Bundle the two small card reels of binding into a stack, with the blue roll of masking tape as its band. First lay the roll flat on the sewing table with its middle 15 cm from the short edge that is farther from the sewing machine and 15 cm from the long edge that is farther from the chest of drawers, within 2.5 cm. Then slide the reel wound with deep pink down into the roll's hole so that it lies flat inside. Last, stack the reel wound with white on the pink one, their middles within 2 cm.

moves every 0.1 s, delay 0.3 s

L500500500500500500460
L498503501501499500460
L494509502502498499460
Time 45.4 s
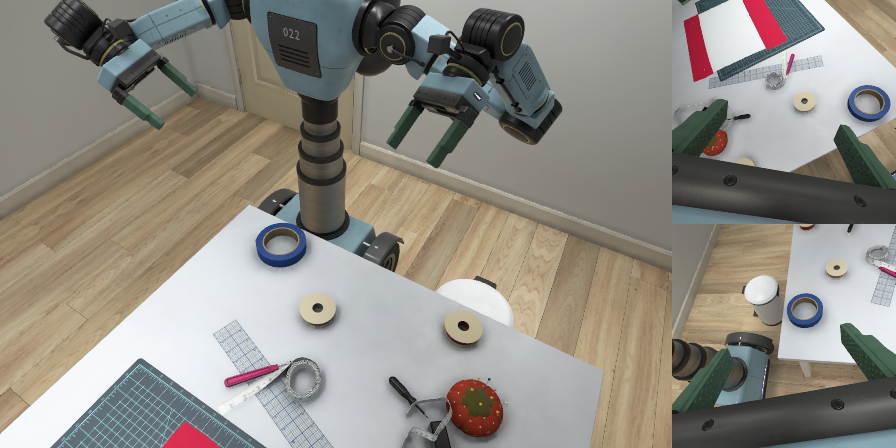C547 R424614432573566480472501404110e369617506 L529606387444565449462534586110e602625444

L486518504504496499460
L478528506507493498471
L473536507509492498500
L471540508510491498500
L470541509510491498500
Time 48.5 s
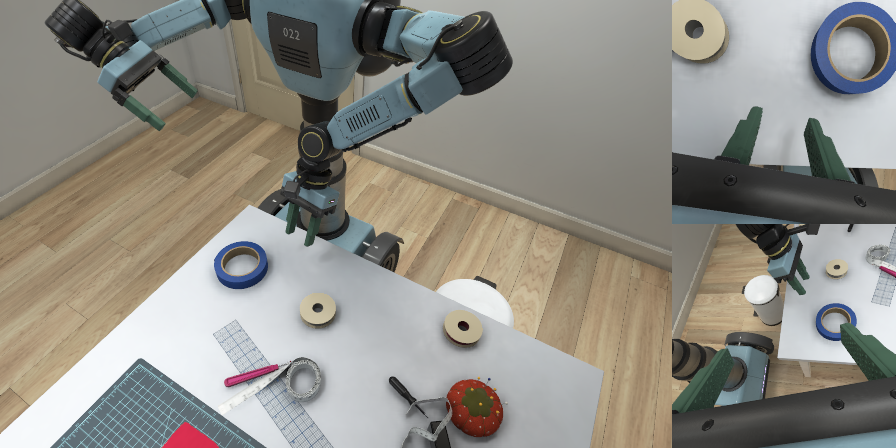C547 R425615432573566480472501404110e369617506 L480673402477593472424500565044e553577411

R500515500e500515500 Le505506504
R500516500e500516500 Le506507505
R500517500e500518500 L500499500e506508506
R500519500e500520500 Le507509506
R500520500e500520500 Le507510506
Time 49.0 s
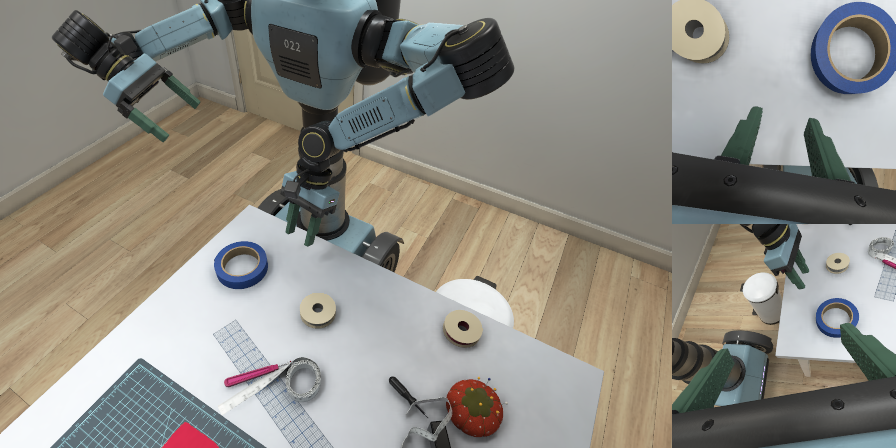C547 R424622432573566479472501404110e369623506 L480673402477593472424500565044e555580413

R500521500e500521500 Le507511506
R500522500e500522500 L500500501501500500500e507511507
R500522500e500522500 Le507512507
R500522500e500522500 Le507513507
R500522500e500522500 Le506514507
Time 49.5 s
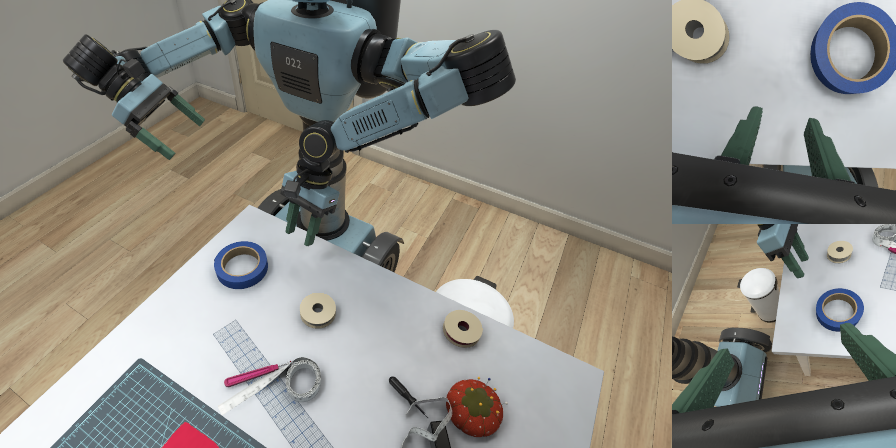C547 R424633432573566479472501404110e369634506 L480673402477593472424500565044e559585416

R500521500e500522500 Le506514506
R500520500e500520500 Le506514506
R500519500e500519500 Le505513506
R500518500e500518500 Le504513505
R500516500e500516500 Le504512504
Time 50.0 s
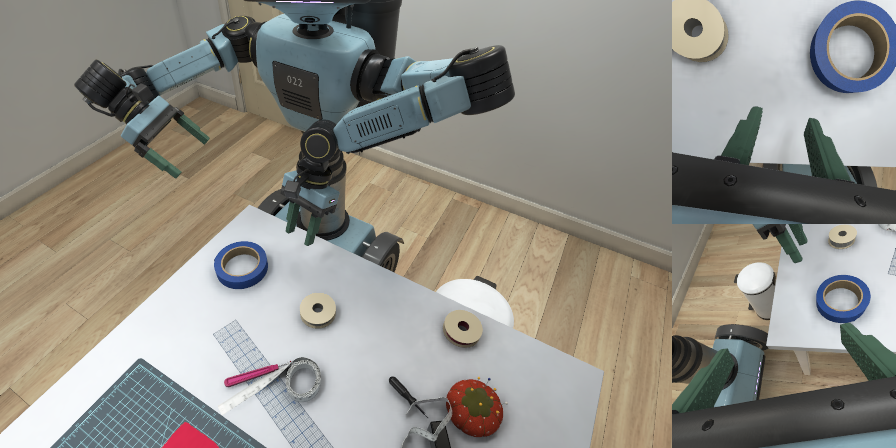C547 R424645432573565479472501404110e369646506 L480673402477593473424500565044e562592420

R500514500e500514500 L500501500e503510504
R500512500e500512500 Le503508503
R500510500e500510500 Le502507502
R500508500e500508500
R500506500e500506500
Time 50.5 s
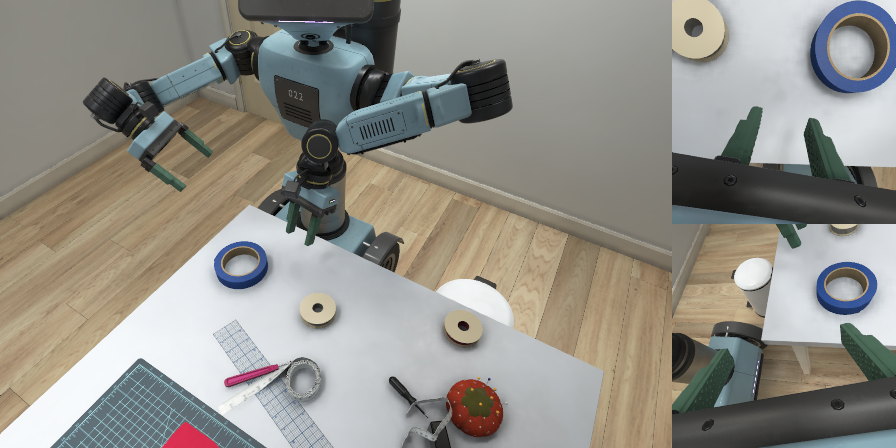C547 R425653432573566480472501404110e369655506 L480673402477593473424500565044e565599422

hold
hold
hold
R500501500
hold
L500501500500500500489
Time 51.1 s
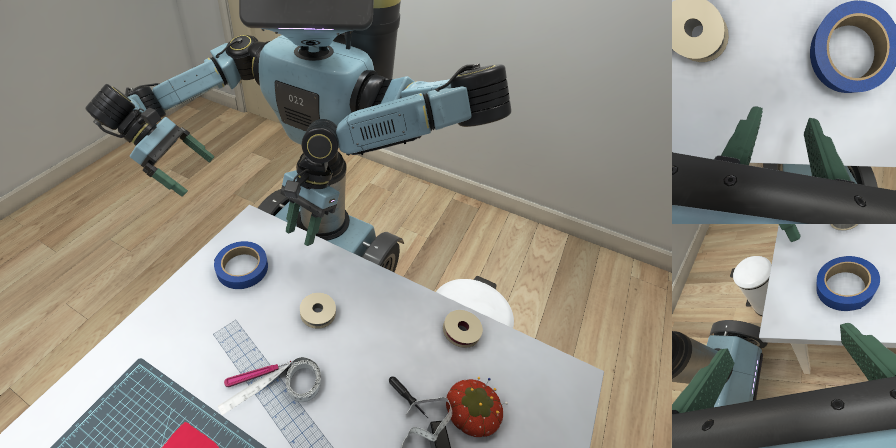C547 R424656432573566480472501404110e369659506 L480673402477593473424500565044e565602423

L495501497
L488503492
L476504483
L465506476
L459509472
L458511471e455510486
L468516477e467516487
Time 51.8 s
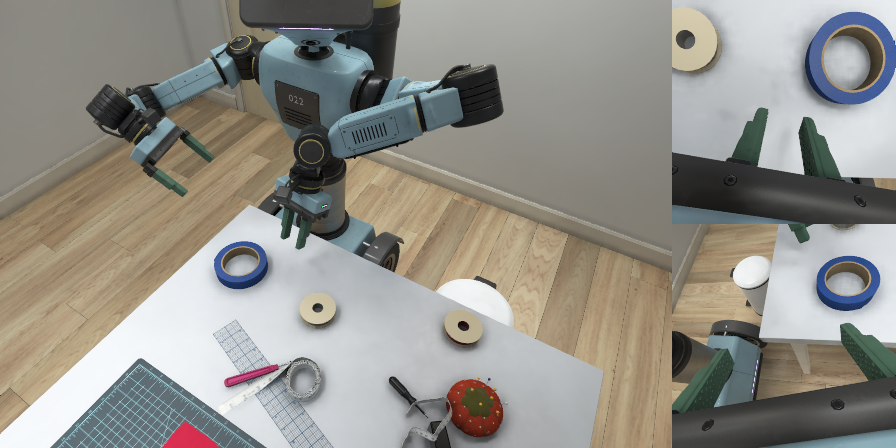C547 R425656433573566479472501404110e369659506 L475674398477594473424500565033e559601421

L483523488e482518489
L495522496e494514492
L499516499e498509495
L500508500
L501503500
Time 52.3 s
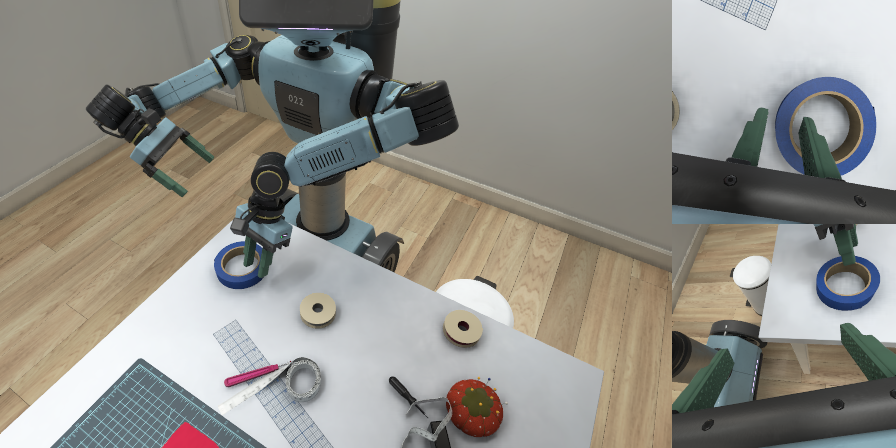C547 R424657432573566480472501404110e369659506 L457682386477594473424500565033e540606415

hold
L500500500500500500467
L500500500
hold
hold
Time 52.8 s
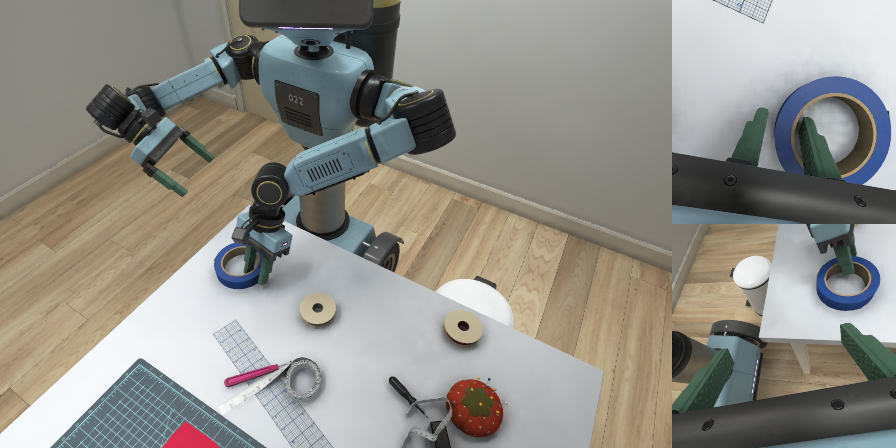C547 R424656432573566479472501404110e369659506 L457687386477593473424500565033e539609413

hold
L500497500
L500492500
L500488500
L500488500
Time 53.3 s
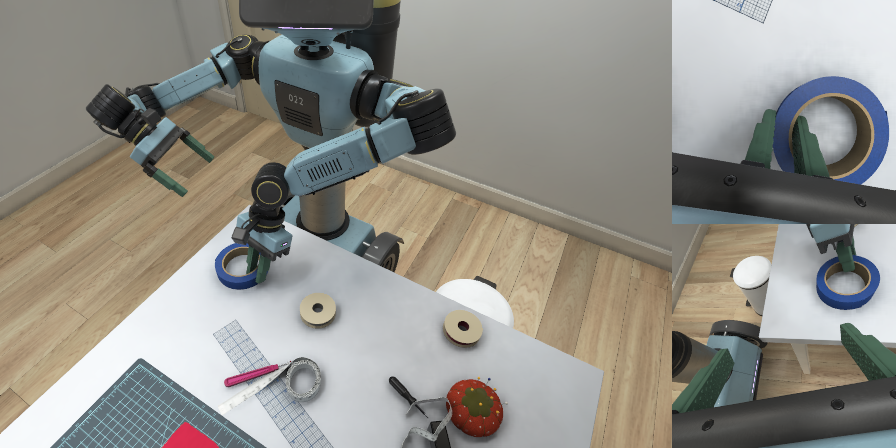C547 R424656432573566480472501404110e369659506 L457687386477593473424500565019e539609413

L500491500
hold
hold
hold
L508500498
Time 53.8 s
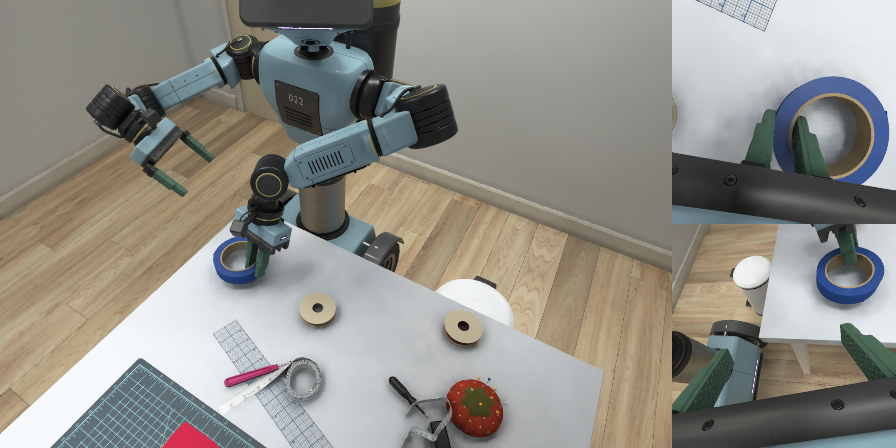C547 R424656432573566480472501404110e369659506 L457682386477593473424500565019e540607414

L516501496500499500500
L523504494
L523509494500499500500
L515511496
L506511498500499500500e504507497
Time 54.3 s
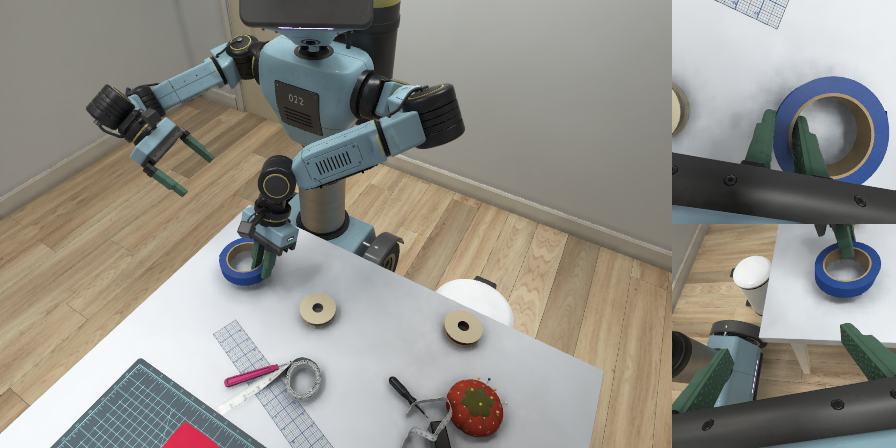C547 R425656432573566480472501404110e369659506 L461682385477593473424500565019e543607414

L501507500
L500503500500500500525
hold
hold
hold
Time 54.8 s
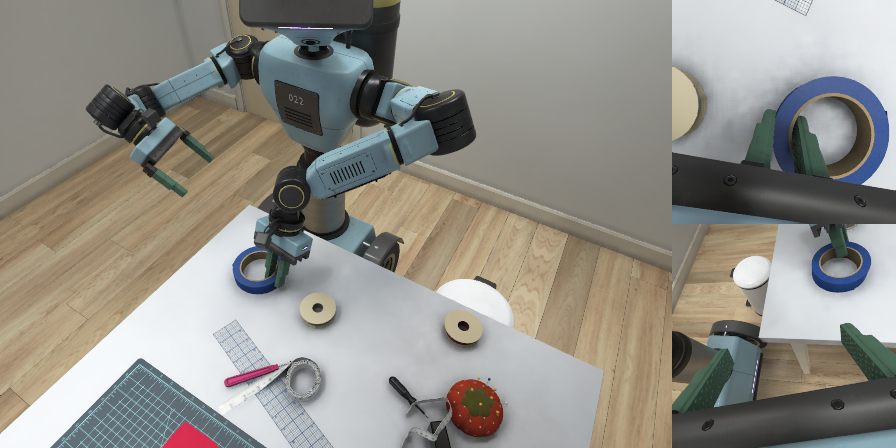C547 R424656432573566480472501404110e369659506 L467686383477593472423500564019e549609414

hold
hold
L500494500
L500486500500499500540
L503472499500497500540
L509462498500494500540
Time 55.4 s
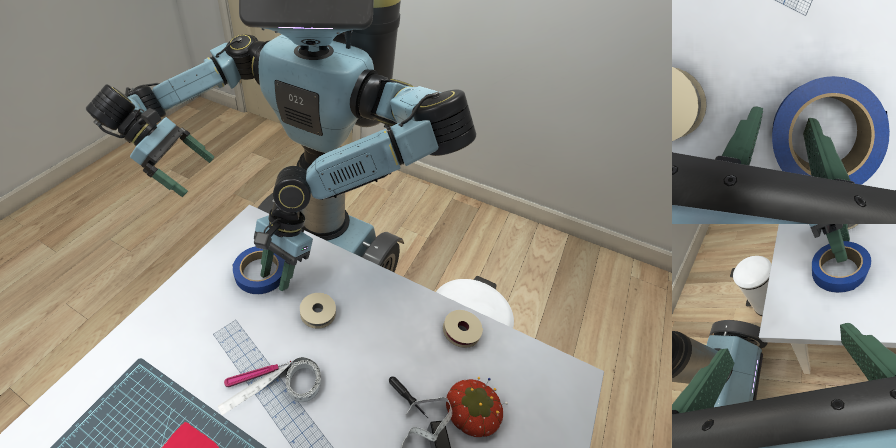C547 R424656432573566480472501404110e369659506 L467686383477593473423500564044e549609414

L525465494500491500540
L541477489500488501540e535499510
L551490486500487501540e541508509
L553498485500486500536e540511510
L553501486499487499500e537512511
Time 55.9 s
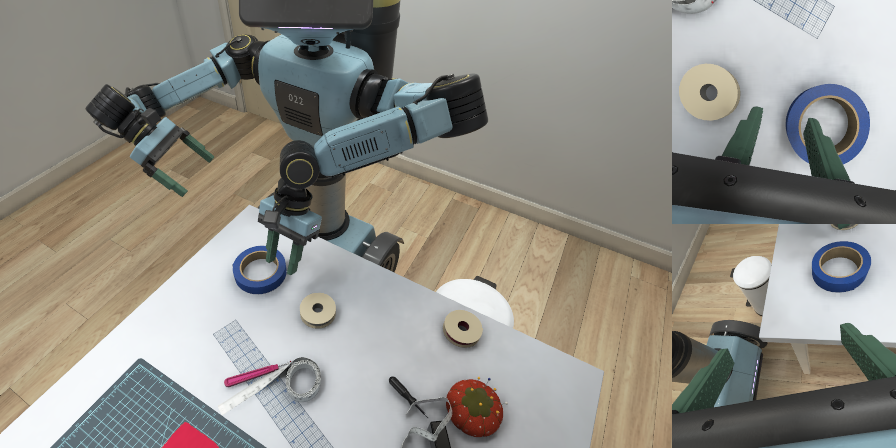C547 R424656433573565479472501404110e369659506 L474671381480593470417500555049e554604418

L553501485499487499500e536515511
L553501485500487500500
L554501485500486500500
L553501486500486500500
L553500486500487500500
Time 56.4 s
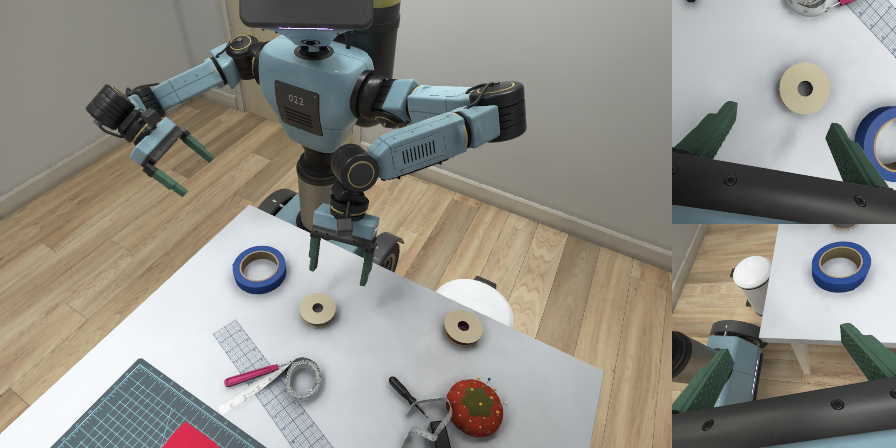C547 R424656432573566479472501404110e369659506 L503669372488593465406500533092e575610423

L553501486500487499500
L553501486499487499500
L554502485499486500500
L553505486500486500500
L549511487500487499500
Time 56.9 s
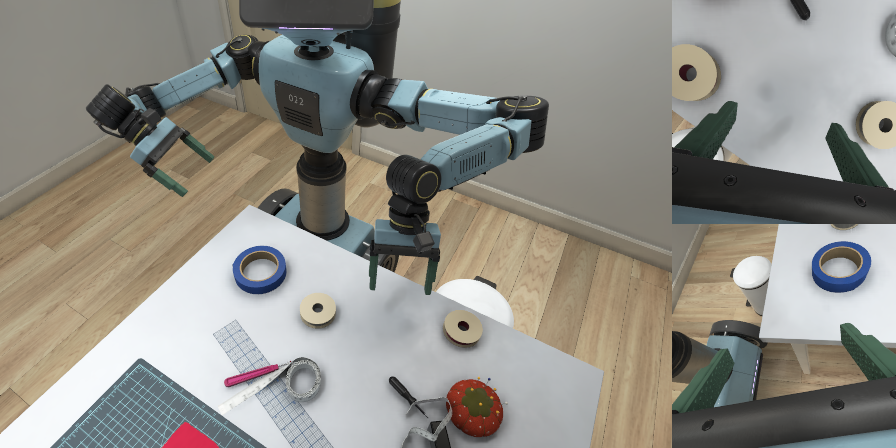C547 R424656432573566480472501404110e369659506 L532669365497593462400500508092e592621431

L543515488500489499500
L531514492500492499500
L517510495499495500500
L507505498
L502501499500499499500
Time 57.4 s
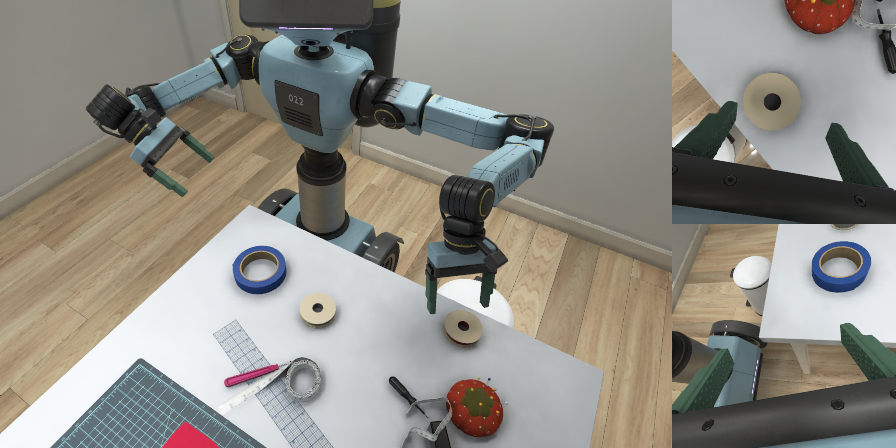C547 R425656432573566479472501404110e369659506 L558674357505592462401500485092e600636436

hold
L499500500500500500500
hold
L500500500
hold
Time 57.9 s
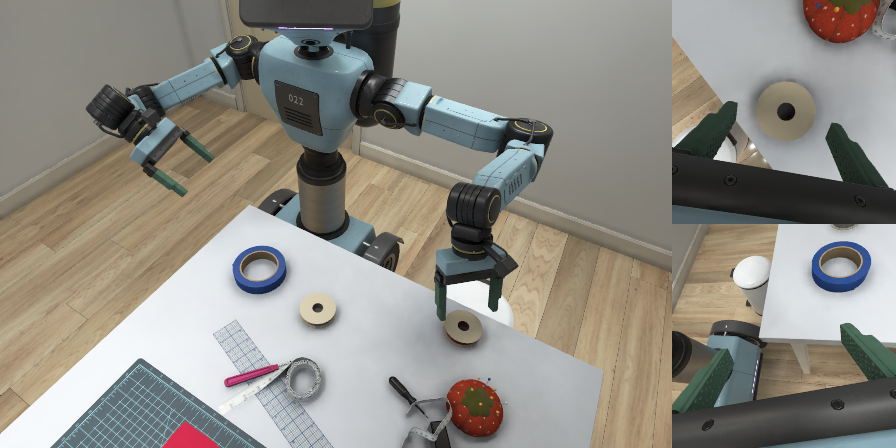C547 R424656432573566479472501404110e369659506 L561676357507592462402500482092e601638437

hold
L500504494500500500495
L500508489
L500513490500500500495
L500516494
L500514498
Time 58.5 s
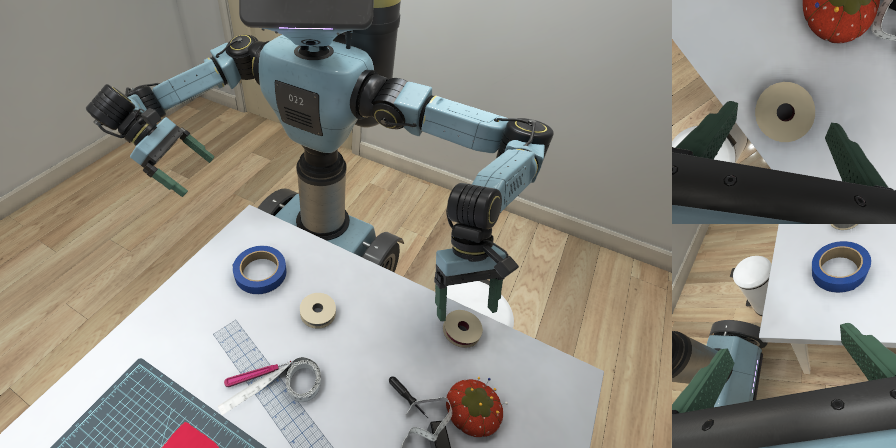C547 R425656433573566479472501404110e369659506 L561677356507592462402500482087e601638437

L500509499
L499504500
hold
L500500500
L500500500500500500495
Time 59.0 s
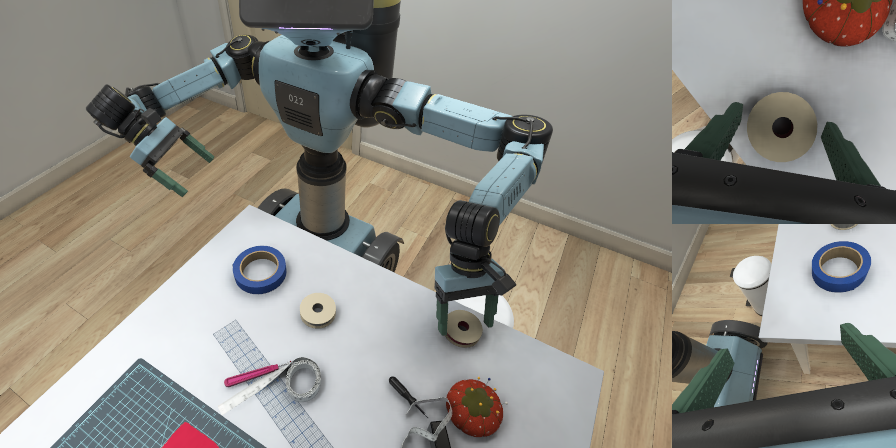C547 R424656432573566479472501404110e369659506 L561683353507592462402500482082e600636435

hold
L500500500500500500495
L500500500500500500495
L500500500500500500495
L500500500500500500495
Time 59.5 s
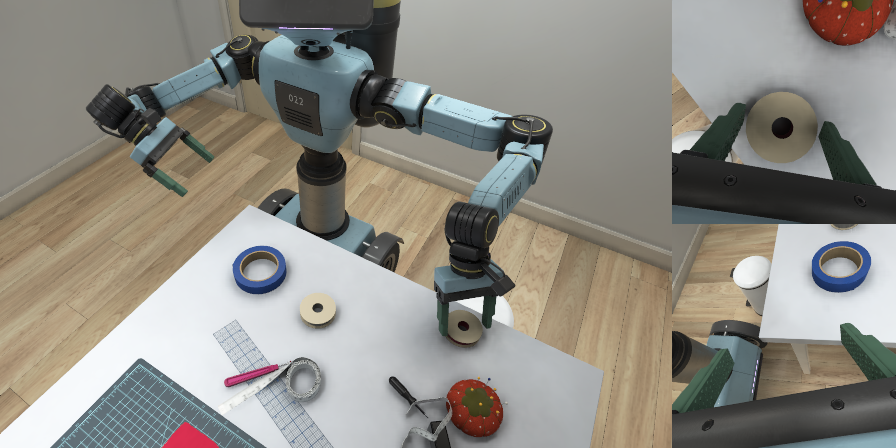C547 R424656432573566479472501404110e369659506 L561684353507592462402500482077e600636435

L500500500500500500495
hold
L500500500500500500495
hold
L500500500500500500504
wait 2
L500494500e499502498
L500486500
L497472501
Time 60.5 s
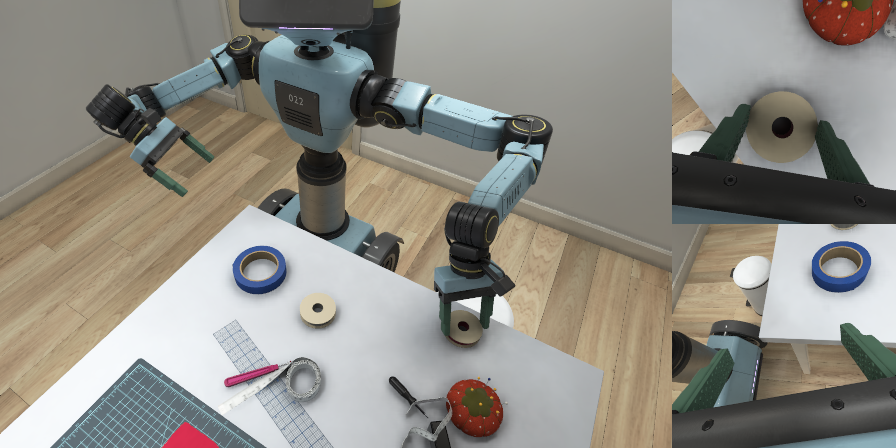C547 R424656432573566480472501404110e369659506 L561684353507592462402500482068e600636435

L491460503500502500500
L476463509500506499500
L460474514500511500500
L450487516500513500500
L448495518500513500500
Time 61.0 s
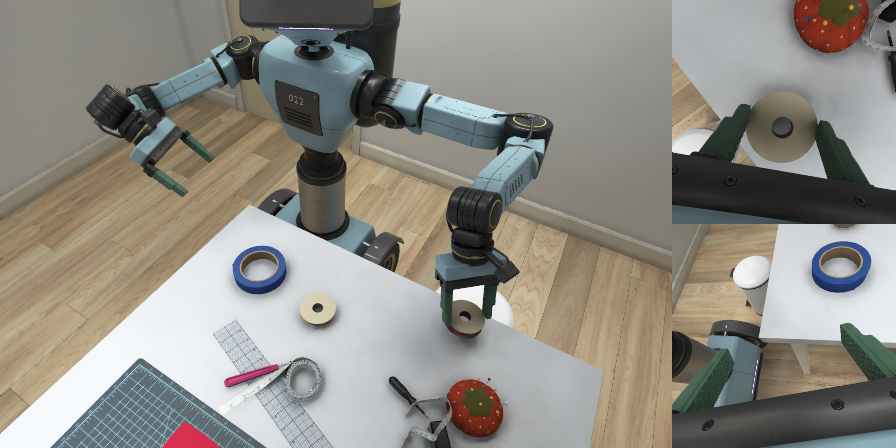C547 R424656432573566480472501404110e369659506 L559673353506592462401499483068e599633435

L447499519500513500500
L447499518500514501500e483482491
L446500518500514501500e480483489
L447500518500513501500e477481489
L446499519500513501500e474479489
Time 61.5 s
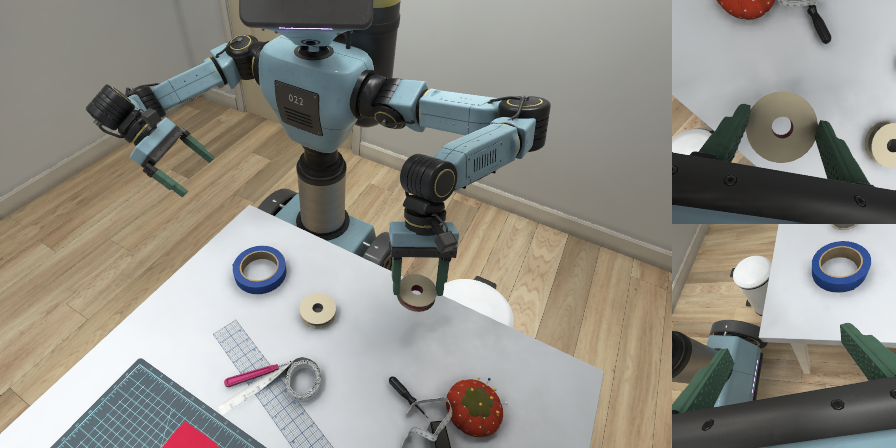C547 R425656432573566480472501404110e369659506 L534666362499592461400501506068e592621431

L446499519500513500500e471480489
L447499518500514500500
L447499518500514501500
L446499519499513501500
L447499519499513500500e463488491
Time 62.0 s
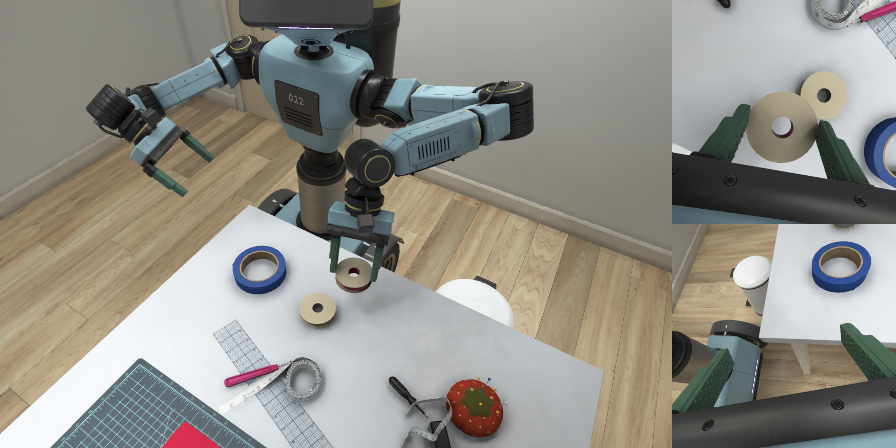C547 R424656432573566479472501404110e369659506 L504666373489592463405500530068e579610425

L447501518500514500500e462492491
L448505518500513501500e461494491
L454513516500511501500e463498492
L461519513500509500500e467503492
L475518509500505500500
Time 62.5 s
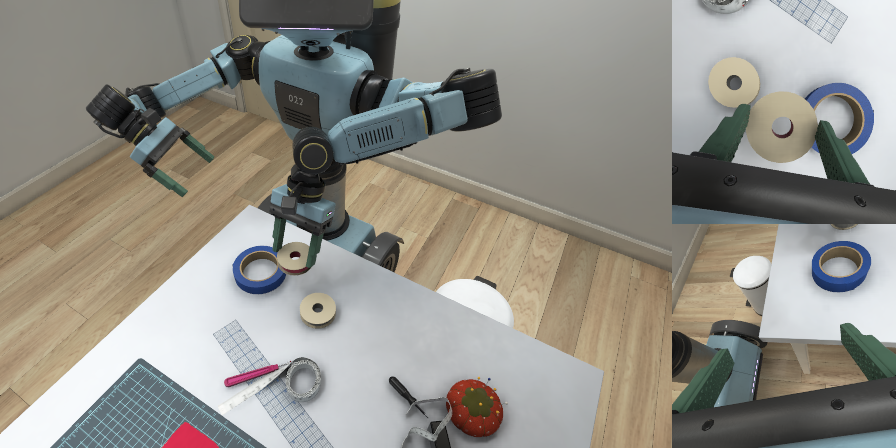C547 R424657432573566479472501404110e369659506 L475666383480592467415501553068e558602420

L487512505
L495506502
hold
hold
hold
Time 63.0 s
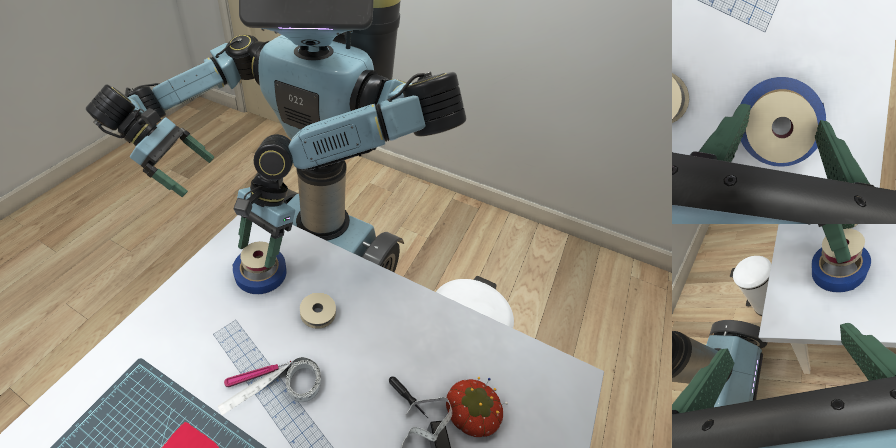C547 R424656432573566479472501404110e369659506 L458674390475592470423500564068e543602417

hold
L501504500
L501507500
L500509500
L500510500
L500511500
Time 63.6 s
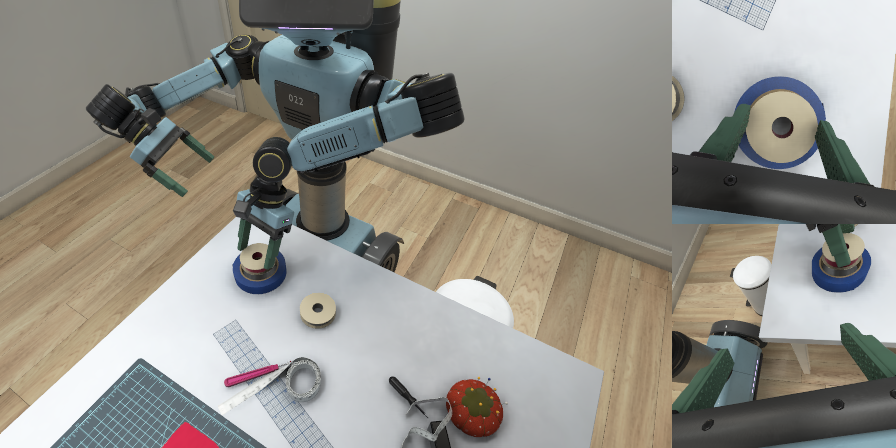C547 R424656432573566479472501404110e369659506 L458676390475592470423500564068e543603417

L500509500
L500506500
L500503500500500500513
hold
hold
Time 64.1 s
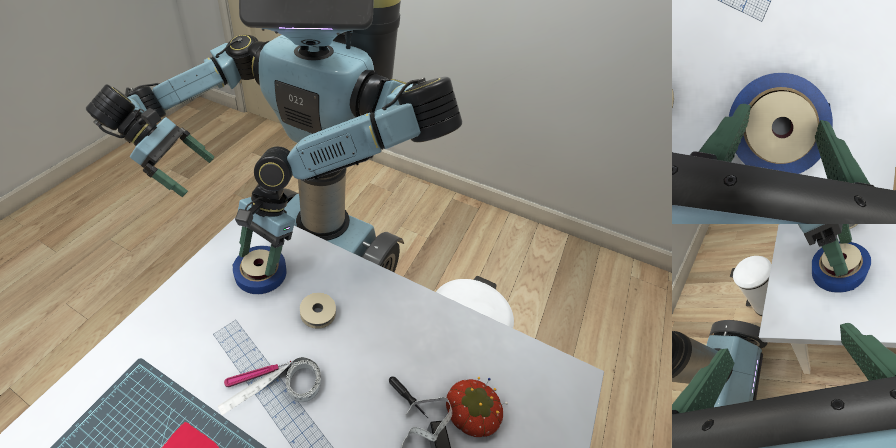C547 R424656432573566480472501404110e369659506 L457681390475592470423500564068e542604416

hold
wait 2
L500492500
L502484499500500500511
L510475494500497500500
L520473487500494500500
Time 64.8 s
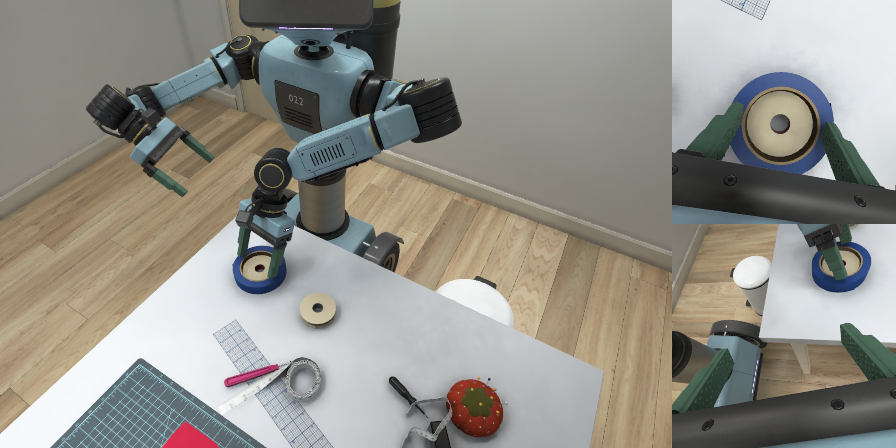C547 R424656432573566480472501404110e369659506 L458681390475592470423500564081e542604416

L532481480500491500500e527500504
L540492474501489500500e531507502
L544500471501489500500e530509502
L543504472500489500500e528509502
L541509474500489500500e524511501
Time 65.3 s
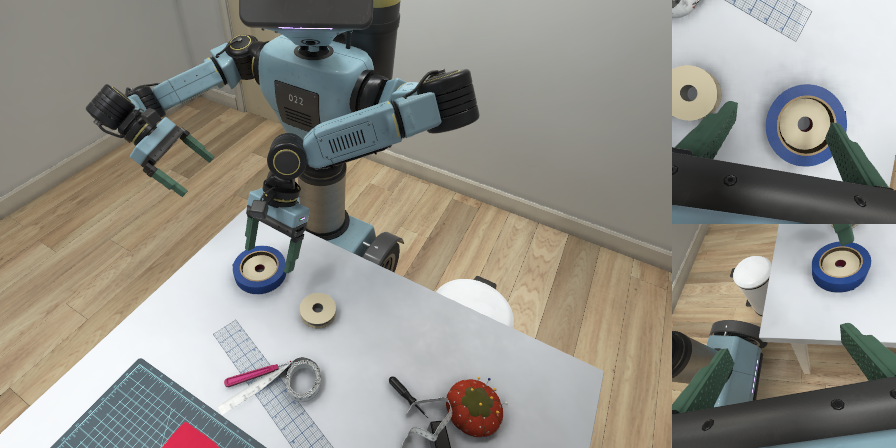C547 R424656433573565479472501404110e369659506 L468670383478592468417500556092e550602418

L537513476500490499500e519511501
L527513482500492499500e513510500
L517510489500495500500
L508506495
hold
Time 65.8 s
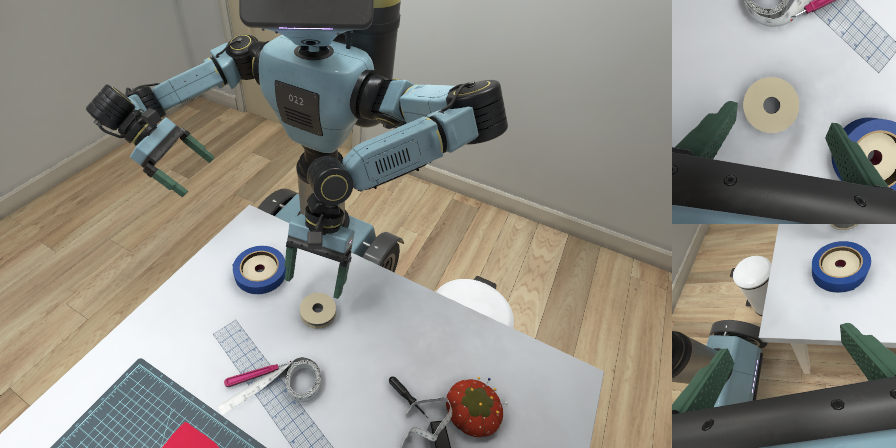C547 R424657432573566480472501404110e369659506 L489674369485592465408500538092e564607419

hold
hold
L495506497500500500495
L491513493
L493519493500500499495
L496520496
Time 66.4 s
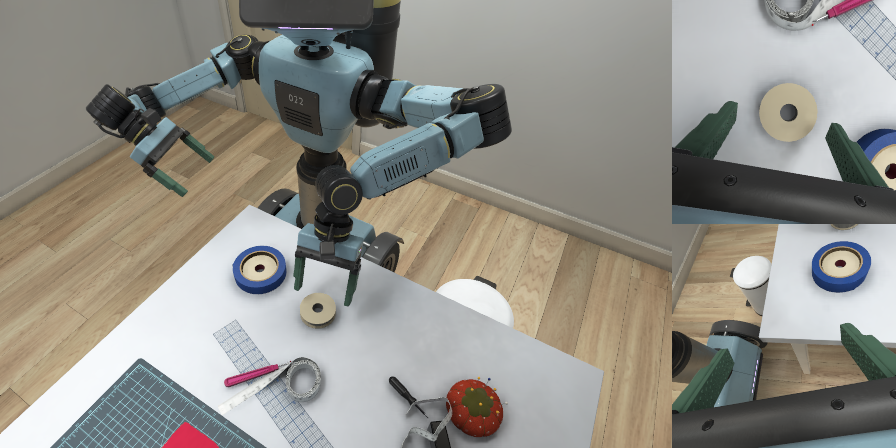C547 R425656432573566480472501404110e369659506 L492676367486592464407500536092e566609419

L498516499
L499510500
hold
L500501500
L500500500
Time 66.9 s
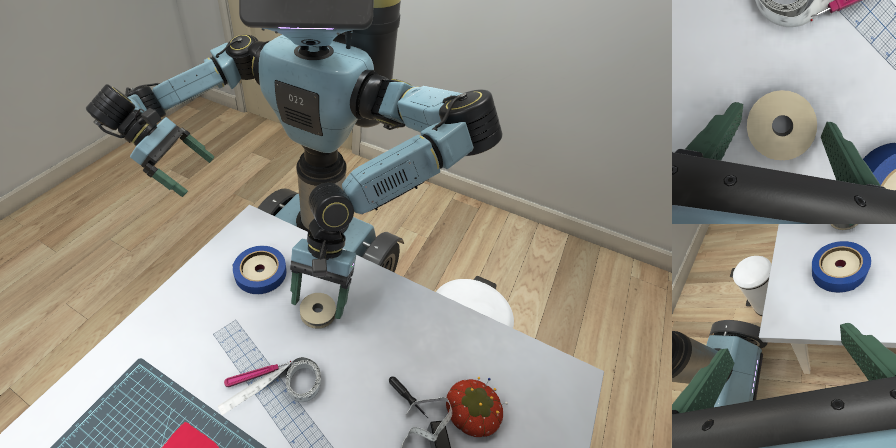C547 R424656432573566480472501404110e369659506 L489684364487593465407500536081e561611416

L500500500500500500495
hold
L500500500500500500495
L500500500500500500495
hold
L500500500500500500495
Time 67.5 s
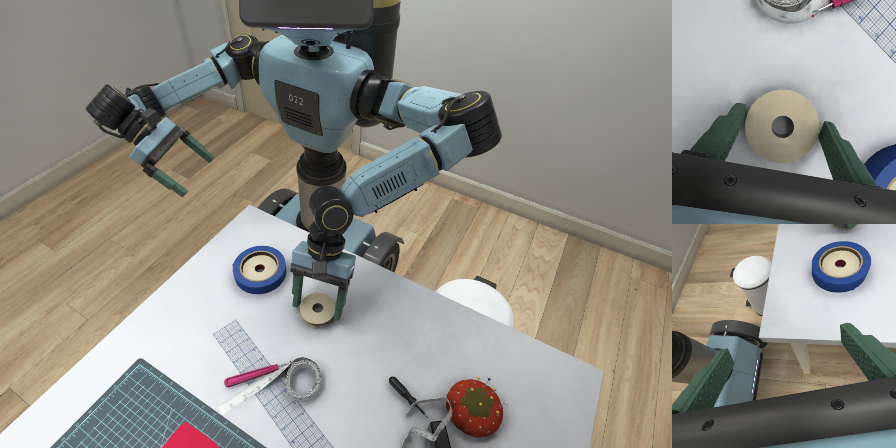C547 R424656432573566479472501404110e369659506 L489686364487593465407500536076e561612416

hold
L500500500500500500495
hold
L500500500500500501504
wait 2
L500492500
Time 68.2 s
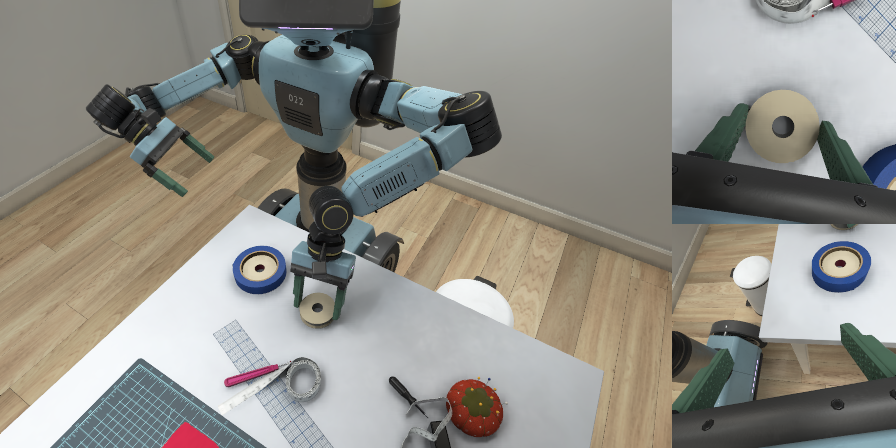C547 R424656432573566480472501404110e369659506 L489686364487593464407500536071e561612416

L499483501
L494470505500503500500
L486464511500507499500
L474471520500510499500e491488503
L464484529500511500500e484491500
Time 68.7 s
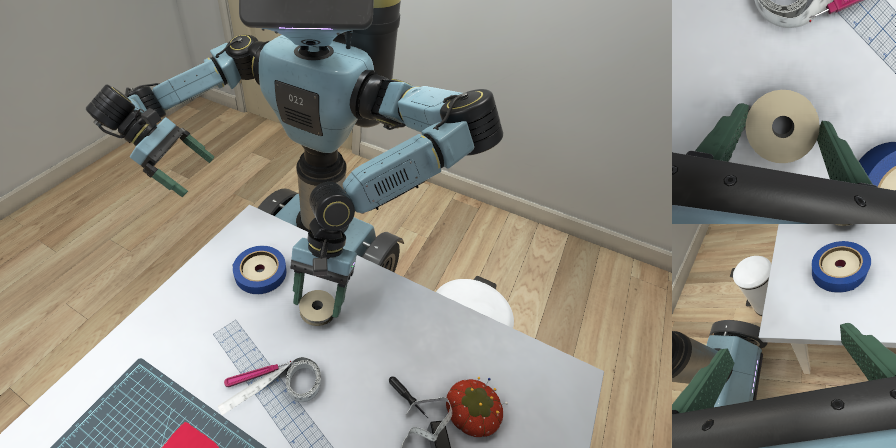C547 R424656432573566480472501404110e369659506 L489682364486592464407499536071e562611417

L459494532500512500500e478491499
L458500533500512500500e475491499
L459507532500511500500e473494498
L463512529500510501500e474498497
L474512521500507501500e480500497
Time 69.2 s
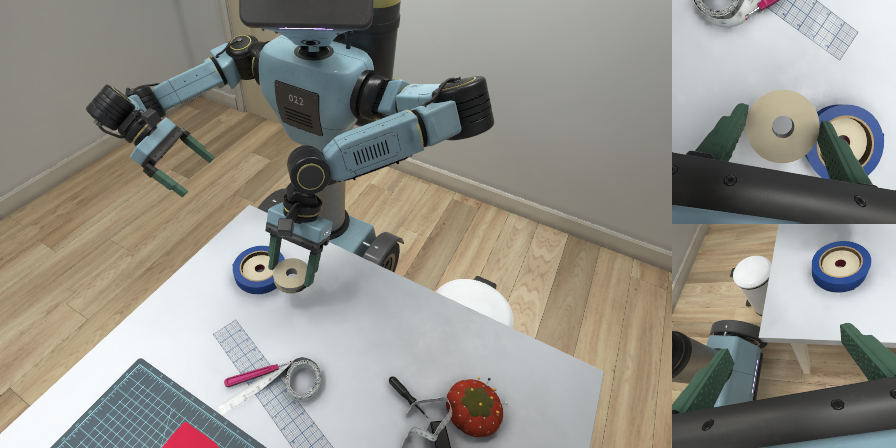C547 R425657432573566480472501404110e369659506 L475670376481592467414500552071e556604418

L485511513e486501498
L493506506500501500500
hold
L500500500
hold
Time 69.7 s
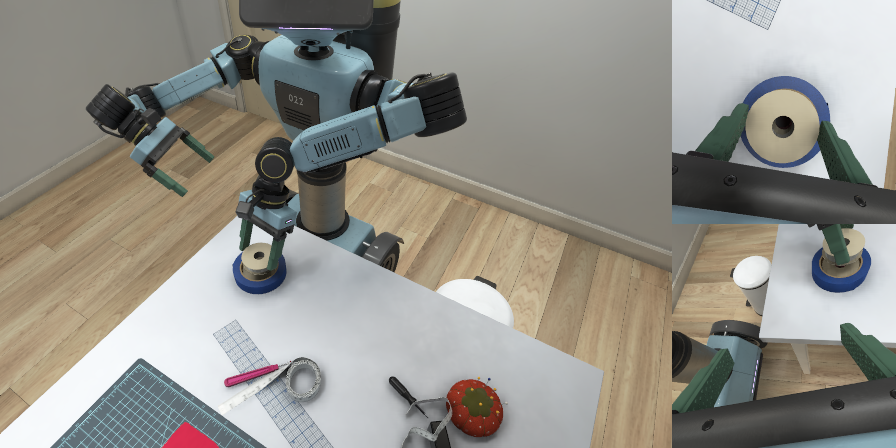C547 R424656432573566479472501404110e369659506 L458675390476592470423500563071e543603417

L500501499
L500504499
L500506500
L500508500
L500508500
L500508500
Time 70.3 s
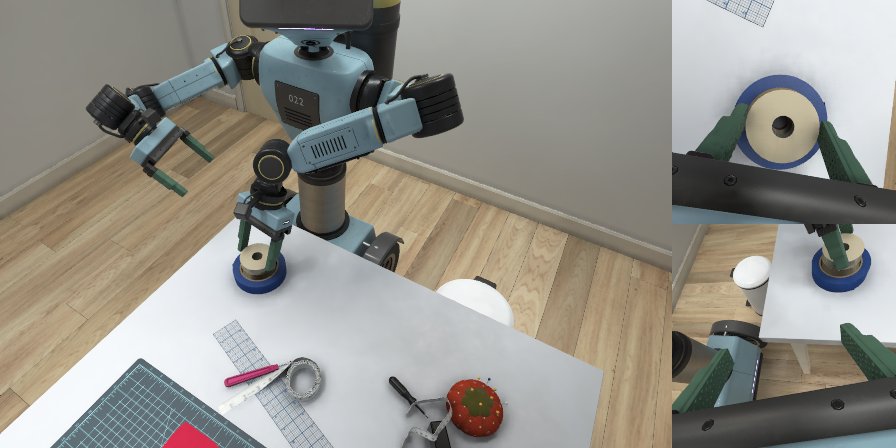C547 R424656432573566479472501404110e369659506 L458677390476592471423500564071e542603417

L500507500
hold
L500502500500500500510
hold
hold
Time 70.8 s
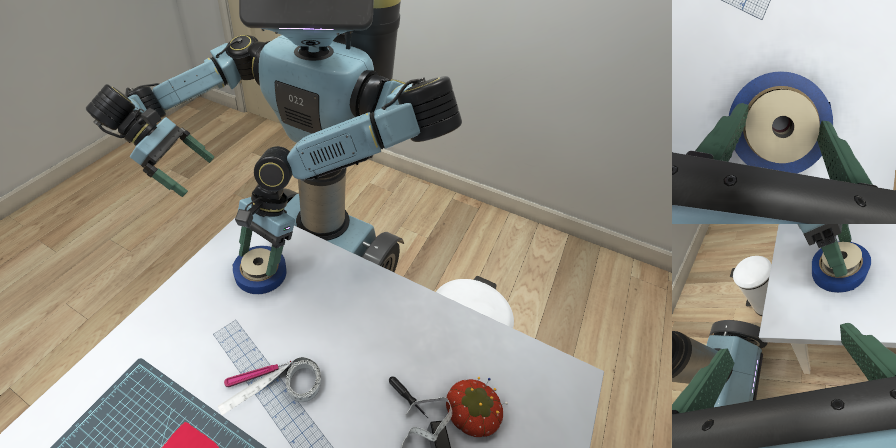C547 R424656432573566479472501404110e369659506 L458681390476592471423500564071e542604416

hold
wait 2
L500493500
L501485501500500500529
L503474503
L506466507e513489507
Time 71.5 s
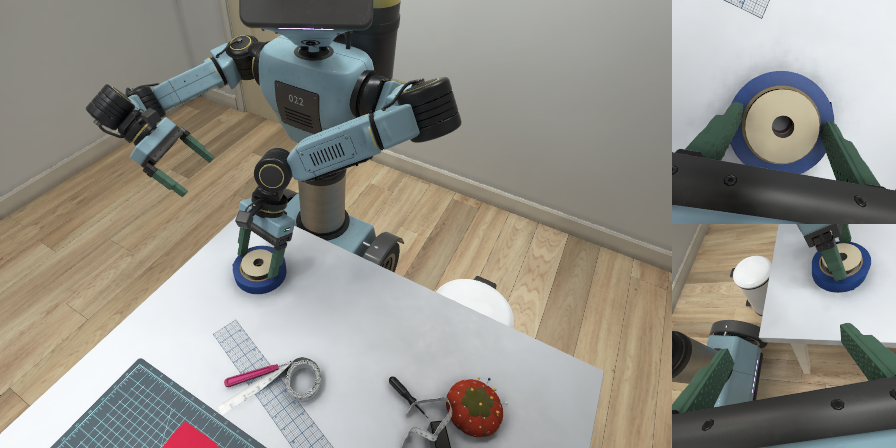C547 R424656432573566480472501404110e369659506 L458682390476592471423500564081e541604416

L511463514e518488509
L516465520
L518469523
L518473522
L514481517
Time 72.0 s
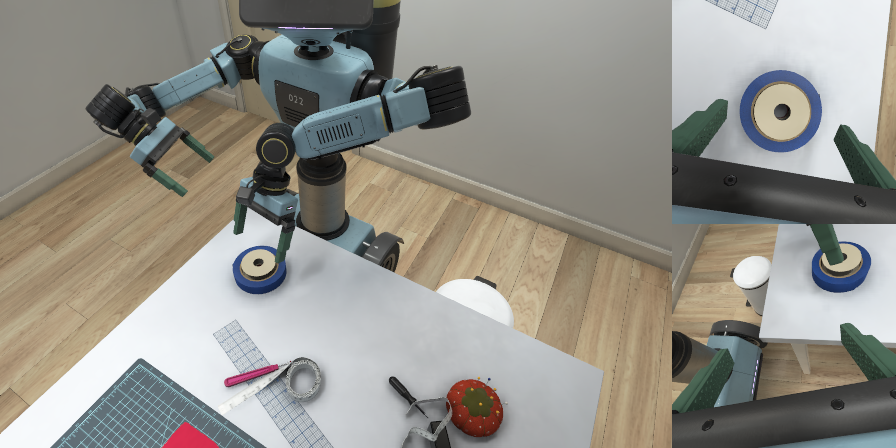C547 R424656432573566480472501404110e369659506 L460667393476592470423500564110e547599419

L509488512
L504494506
hold
hold
hold
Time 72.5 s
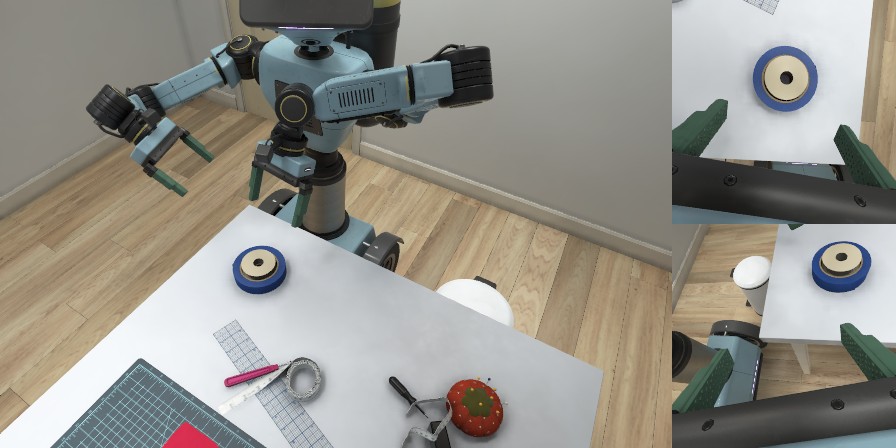C547 R424656432573566480472501404110e369659506 L469655403476592470423500564110e557594425

hold
hold
hold
hold
hold
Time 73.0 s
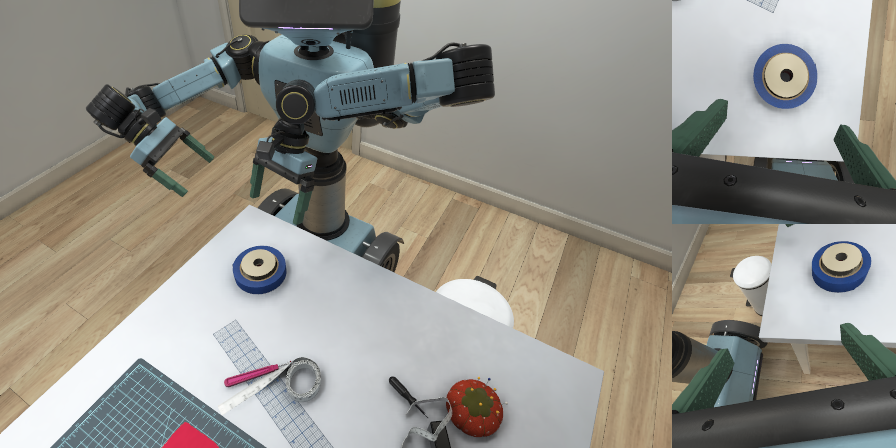C547 R424656432573566480472501404110e369659506 L469654404476592470423500564110e557594426

hold
hold
hold
hold
hold
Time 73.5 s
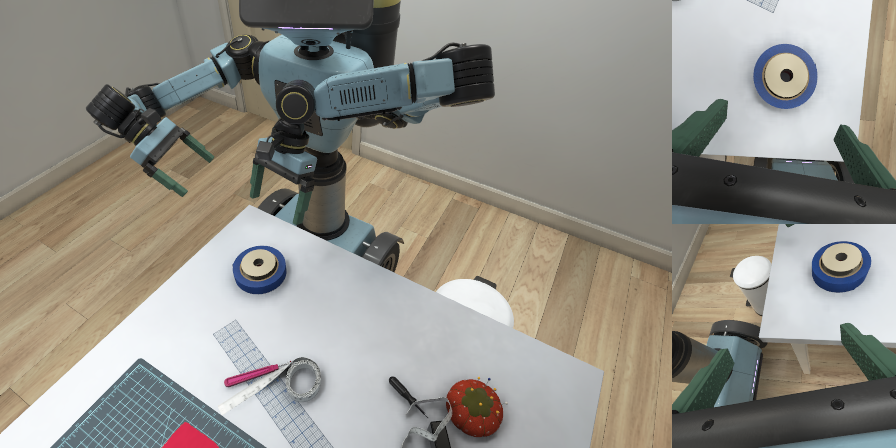C547 R424656432573566480472501404110e369659506 L469654404476592470423500564110e557594426

done
